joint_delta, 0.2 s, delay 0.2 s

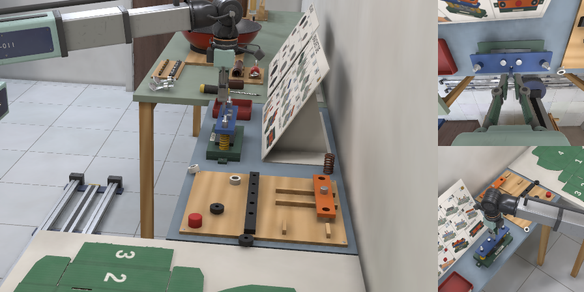R joints -22 96 136 136 0 -96 22, 726 271 950, 0 0 -100, -1 -100 0, 12. Torso joints 609. Camera 813 -1337 1487, -5 92 -39, 100 7 4

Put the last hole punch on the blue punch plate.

R500490499499500510500488
